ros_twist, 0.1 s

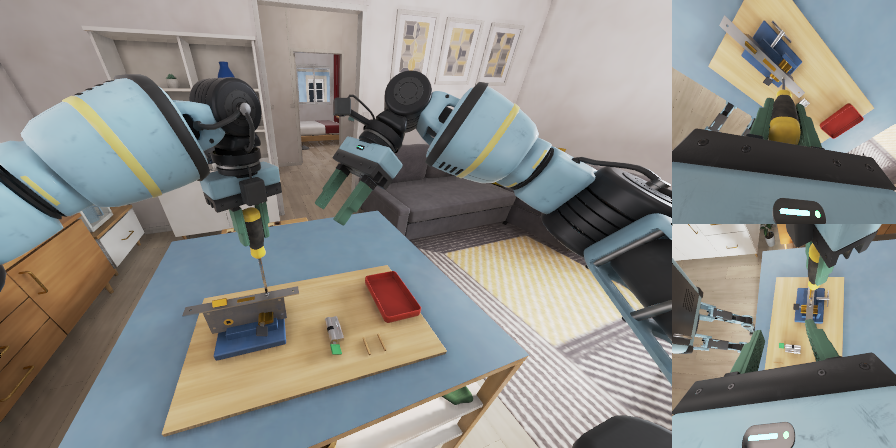R 526 -124 337, -15 65 -74, 97 23 1, 58. L 572 12 282, 1 0 -100, 45 -89 0, 29. Base. Camera 195 -27 508, 82 -26 -51, -30 -95 0

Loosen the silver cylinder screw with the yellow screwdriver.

right_twist: {linear: {x: 0.000, y: 0.000, z: 0.000}, angular: {x: 0.00, y: 0.00, z: 0.00}}
right_gripper: {position: 0.058}
left_twist: {linear: {x: 0.000, y: -0.001, z: 0.000}, angular: {x: 0.06, y: -0.03, z: -2.04}}
left_gripper: {position: 0.000}
cmd_vel: {linear: {x: 0.000, y: 0.000}, angular: {z: 0.00}}
